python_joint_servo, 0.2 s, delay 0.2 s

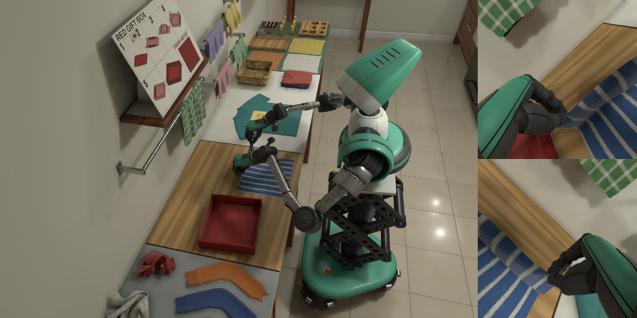R joints 46 39 -47 114 25 -75 44, 546 -111 121, 17 2 -99, 97 17 17, 0, tips 16 39 125, 22 52 126, 8 51 126, -13 47 122, -28 49 109. L joints 47 40 -48 114 26 -74 45, 546 108 124, 17 -3 -99, -97 17 -17, 0, tips 16 -43 125, 22 -53 126, 6 -52 126, -12 -47 121, -27 -49 109. Torso joints 256. Base. Camera 193 1238 1303, 22 -70 -68, -97 -25 -6
right.servo_j([0.809, 0.687, -0.813, 1.993, 0.438, -1.306, 0.765])
right.gripper.move(0.000)
right.move_thumb(0.016, 0.039, 0.125)
right.move_index(0.022, 0.052, 0.126)
right.move_middle(0.008, 0.051, 0.126)
right.move_ring(-0.013, 0.047, 0.122)
right.move_little(-0.028, 0.049, 0.109)
left.servo_j([0.828, 0.696, -0.831, 1.996, 0.453, -1.299, 0.777])
left.gripper.move(0.000)
left.move_thumb(0.016, -0.043, 0.125)
left.move_index(0.022, -0.053, 0.126)
left.move_middle(0.006, -0.052, 0.126)
left.move_ring(-0.012, -0.047, 0.121)
left.move_little(-0.027, -0.049, 0.109)
torso.move(0.256)
base.move(0.000, 0.000, 0.000)

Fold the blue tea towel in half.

right.servo_j([0.741, 0.745, -0.804, 2.131, 0.393, -1.332, 0.824])
right.move_thumb(0.022, 0.085, 0.097)
right.move_index(0.019, 0.025, 0.112)
right.move_middle(0.005, 0.038, 0.118)
right.move_ring(-0.013, 0.048, 0.122)
left.servo_j([0.759, 0.758, -0.818, 2.133, 0.410, -1.317, 0.838])
left.move_thumb(0.022, -0.086, 0.097)
left.move_index(0.019, -0.028, 0.113)
left.move_middle(0.005, -0.040, 0.119)
left.move_little(-0.027, -0.050, 0.109)
